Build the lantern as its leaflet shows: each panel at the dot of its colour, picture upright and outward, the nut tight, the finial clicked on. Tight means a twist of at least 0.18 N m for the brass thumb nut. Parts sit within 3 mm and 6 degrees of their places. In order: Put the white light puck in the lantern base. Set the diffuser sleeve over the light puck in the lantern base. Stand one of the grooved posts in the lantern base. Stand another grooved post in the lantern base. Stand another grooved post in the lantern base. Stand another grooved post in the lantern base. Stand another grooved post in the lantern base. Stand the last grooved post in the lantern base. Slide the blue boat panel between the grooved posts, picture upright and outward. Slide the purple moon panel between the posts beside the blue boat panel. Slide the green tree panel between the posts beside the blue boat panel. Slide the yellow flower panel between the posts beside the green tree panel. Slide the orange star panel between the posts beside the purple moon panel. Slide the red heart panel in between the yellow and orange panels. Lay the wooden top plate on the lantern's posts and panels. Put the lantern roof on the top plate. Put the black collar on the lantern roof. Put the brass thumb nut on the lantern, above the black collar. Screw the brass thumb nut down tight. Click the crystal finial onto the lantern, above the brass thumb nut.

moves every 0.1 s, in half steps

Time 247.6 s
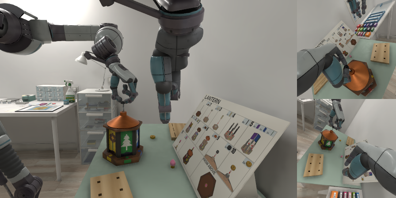C511 R509523333499600501520500598004t522541653i524575655m509554593e406453269 L476537414499600500409499542006t524462633i527427635m509444578e434442534

L500510500
hold
hold
L500520500e503508494
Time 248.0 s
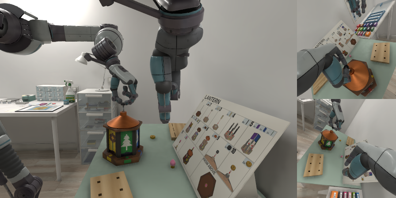C511 R509523332499600501520500598004t522541653i524575655m509554593e406453269 L476538414499600500409499542006t524462633i527427635m509444578e434443534

L500538500e504520493
L500542500
L500528500
L500514500
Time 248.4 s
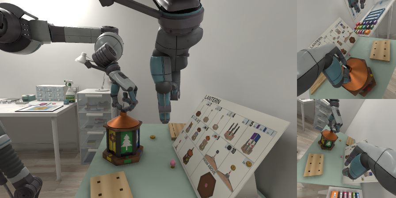C511 R509523332499600501520500598004t522541653i524575655m509554593e406452269 L476544414498600500409499542006t524462633i527427635m509444578e435448533

Lt501496500
hold
hold
L500504500t501497499i500503498
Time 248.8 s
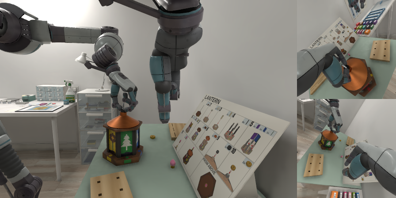C511 R509523333499600501520500598004t522541653i524575655m509554593e406452269 L476545414499600500409499542006t524462633i527426635m509444578e435448533

Lt500499499i500501499
Lt500501500i501500500
Li500499500
Lt500502500
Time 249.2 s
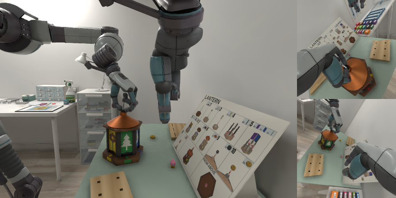C511 R509523332499600501520500598004t522541653i524575655m509554593e406452269 L476545414499600500409499542007t524463633i527425635m509444578e435448533

Li499499500
Lt500504500i499497500
Lt500507501i499491500m500501504
Lt500507501i499490500m500500507
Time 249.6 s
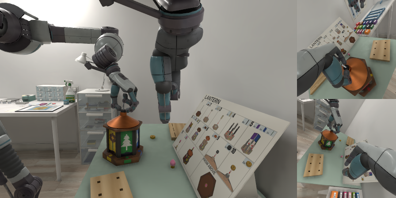C511 R509523333499600501520500598004t522541653i524575655m509554593e406452269 L476546414499600500409499542016t524469633i526419635m509445581e435448533

Lt500504500m500500507
Lt501500500m500500508
Lt500499500m500500507
L500496500t500499500m500501505
